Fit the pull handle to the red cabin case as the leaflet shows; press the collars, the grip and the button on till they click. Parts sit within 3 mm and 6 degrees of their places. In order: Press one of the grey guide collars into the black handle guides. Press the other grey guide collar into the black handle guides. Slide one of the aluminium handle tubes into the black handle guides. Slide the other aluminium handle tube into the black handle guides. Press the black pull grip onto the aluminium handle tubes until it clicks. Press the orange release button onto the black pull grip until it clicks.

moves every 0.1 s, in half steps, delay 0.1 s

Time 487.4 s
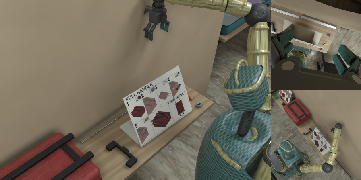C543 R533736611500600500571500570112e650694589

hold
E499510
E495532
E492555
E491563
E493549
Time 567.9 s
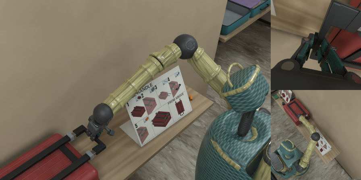C543 R454800491472592528429500429021e561711547

R492500491
R494502494
R493506493e493510500
R490510492
R490512492
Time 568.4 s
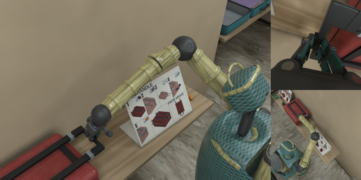C543 R453800490472592529429500430021e559713545

R487514491
hold
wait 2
R494506494
R498502497
R500500500
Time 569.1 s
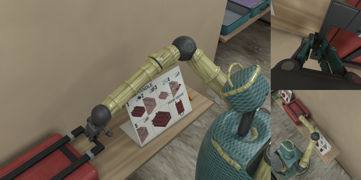C543 R453800490472592529429500430021e559713545

R503500501
R503500501
hold
R501500502
hold
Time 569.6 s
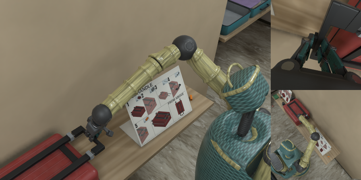C543 R453800490472592528429500429021e560712545

hold
R502500499
R499500498
R496500493
R493502493
R491508494
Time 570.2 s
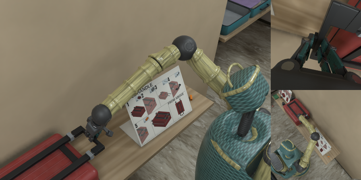C543 R453800490472592528429500430021e559712545

R489514493
R487518491
R487518491
R487518491
R486518490
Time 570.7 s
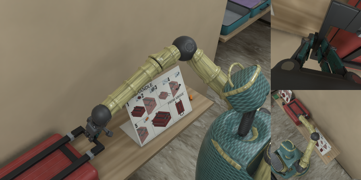C543 R452800490472592528429500430021e559713544

hold
hold
R492510495e496506505
R498502497e501502509
R500500500
R504500502
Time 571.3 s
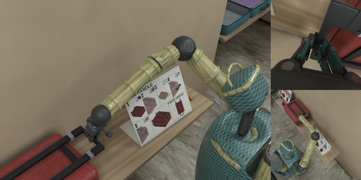C543 R452800490472592529429501430021e559713545

hold
hold
R503500501
R500500500500500500528
R500500500
hold
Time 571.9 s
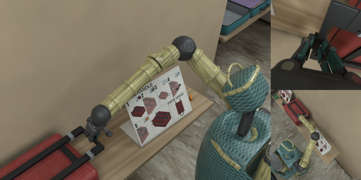C543 R452800490472592529429500430028e559712545

R501500497
hold
R502494496
R503486498
R507472500496502500500
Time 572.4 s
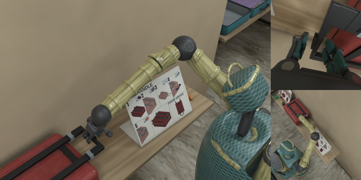C543 R453799490472592529429500430050e559712545

R513460501493504500500
R521446511487508499500e526490533
R531438519482510497500e535490551
R544444536479512497500e547490567
R559454548477514498483e559490579
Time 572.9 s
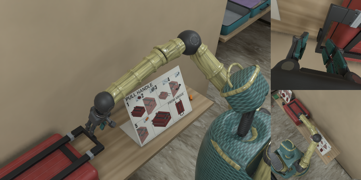C543 R458786493474595520425493435050e565709552

R570470560478514495500e568496590
R583484568480512494500e577500596
R591500573484510493500e582506597
R597508576487508494500e588510596
R597512576487508494500e592514591
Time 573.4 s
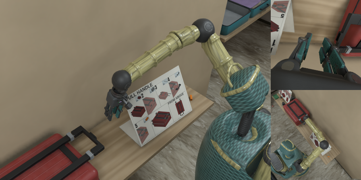C543 R482782512479598504417485446033e590708580

R597512576486508492500e596520589
R598512578486508492500e600526584
R597512579486508492500e603528577
R597512576486508492500e605532573
R597510576487508491500e607538570
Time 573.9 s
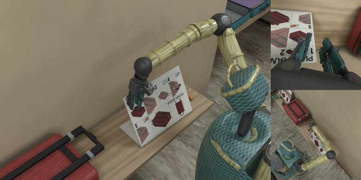C543 R506784530483598494413482454033e612713598

R597512576487510491500e609542561
R597512576487510491500e613546556
R597512576487508491500e616548550
R597512576487506491500e616552543
R597512576487508491500e617554535
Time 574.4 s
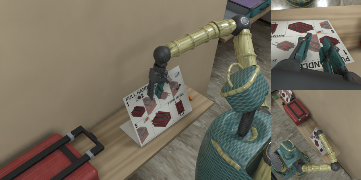C543 R532787550488598483409482463033e642725615

R597510576487508491500e617556528
R597512576487508491500e614560520
R598512578486508490500e614562513
R598512578488508489500e610560506
R597510576489508490500e606560500
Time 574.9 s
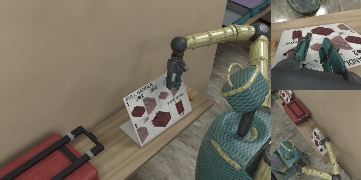C543 R561790573493595470405485473033e680744622

R597510576489506490500e603562495
R596512577488506489500e593562491
R592518575488508489500e587562488
R584526570489508490500
R570540562491508489500
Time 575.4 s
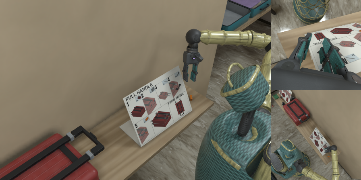C543 R584794590498592461403489481033e702758620

R555558553491510489500
R534580543492512491500
R520596535495512492500
R505606527495512492500
R497606521496514493500
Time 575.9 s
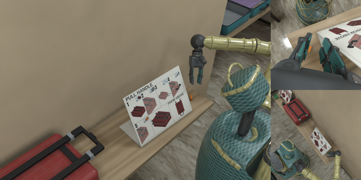C543 R595814603500588453401495491033e714770617

R496594517496512493500e497528507
R499574513497510495500
R498552508
R499532506502504499500
R499514503
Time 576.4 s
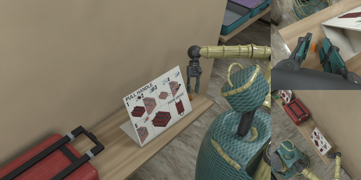C543 R594835607500587450400500500033e713777619

hold
R499498498500500500500
hold
R499500498
R501508497
R500518496
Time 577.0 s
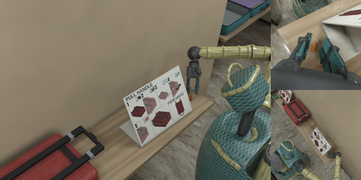C543 R594836607500587450400500501033e713777619

R497530492
R496538490
R499534491500498500500
R500522493
R500510496
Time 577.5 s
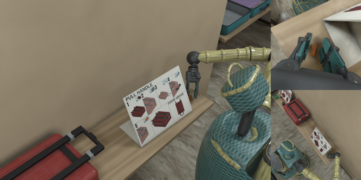C543 R594844605500587450400500500033e712778619

hold
hold
R500498500500500500467
hold
hold
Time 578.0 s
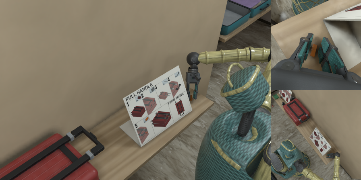C543 R594845605500587450400500500016e712778619

R499500498
hold
R499494498
R499486498
R501470497500502500500
R501452494497504499500
